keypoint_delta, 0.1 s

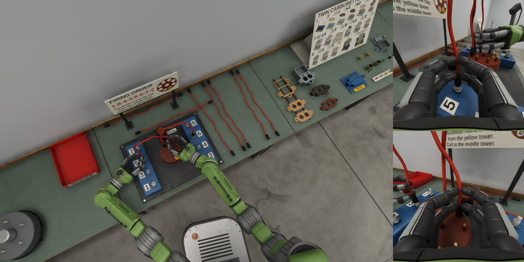R -105 1199 352, -80 17 57, 58 0 82, 1, tips 18 -5 147, 18 13 147, -18 12 147, -18 -9 145. L -258 1219 267, 61 9 79, 79 0 -61, 1, tips 18 6 148, 18 -11 148, -18 -11 145, -18 9 145. Base. Camera 1354, 3 95 32, 100 -3 0

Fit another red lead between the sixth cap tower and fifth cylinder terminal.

R500500501503500504498500497t501494497i500496496m500496496r500500498 L501500501496500502504500496t500504497i500503496m500502499r500500499 B500500500
